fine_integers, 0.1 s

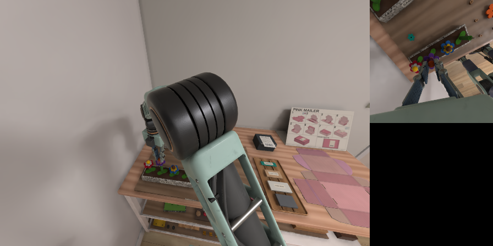R 386 385 196, 0 0 -100, -18 -98 0, 19. Base. Camera 6 156 719, 79 19 -58, 24 -97 0
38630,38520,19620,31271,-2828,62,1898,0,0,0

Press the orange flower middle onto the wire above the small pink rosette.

38620,38512,19529,31277,-2834,68,1197,3,-1,0
